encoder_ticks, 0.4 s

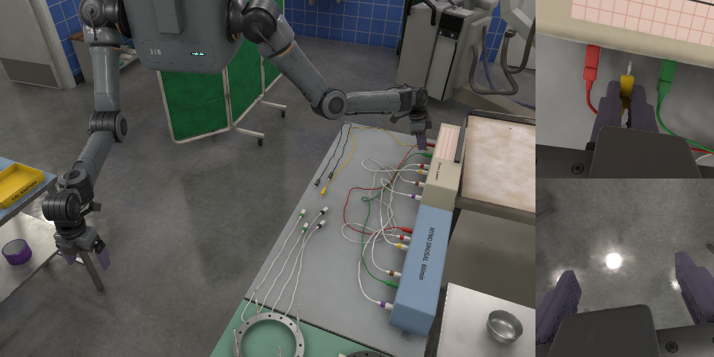R joints 29 -5 -10 67 3 -96 8, 585 -149 101, 0 0 -100, 0 -100 0, 94. L joints -3 33 129 57 14 -73 -63, -178 810 54, 7 31 -95, 97 -23 0, 11. Torso joints 591. Base. Camera 1196 503 996, -75 -17 -65, -19 98 -3
2372,1992,1939,2812,2085,955,2134,94,2013,2424,3520,2696,2204,1222,1334,11,591,0,0,2048

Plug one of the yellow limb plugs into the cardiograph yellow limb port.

2372,1992,1939,2812,2085,955,2134,94,2001,2435,3512,2669,2208,1223,1340,0,591,0,0,2048
